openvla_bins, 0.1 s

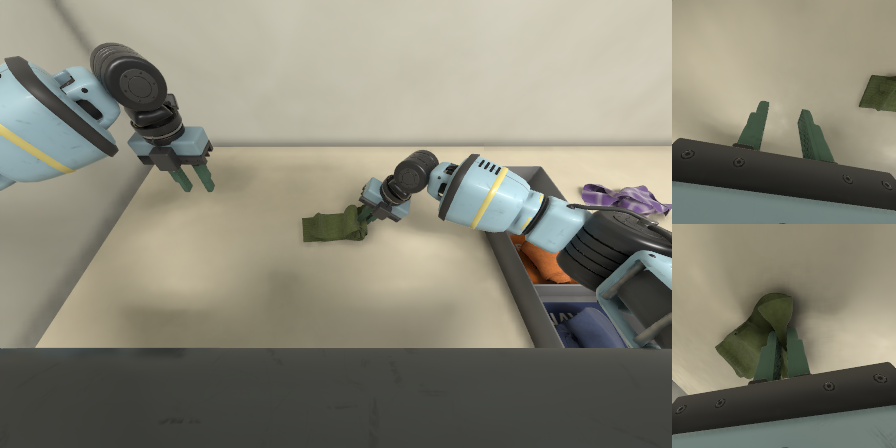R 77 -14 660, -41 44 80, 86 47 18, 9. L -287 -81 510, 0 58 81, 100 0 1, 36. Base. Head 0 54. Camera 1348, 0 -59 -81

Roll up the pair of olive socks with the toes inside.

128 127 127 128 128 128 16 128 128 128 128 128 128 84 128 128 128 128 128
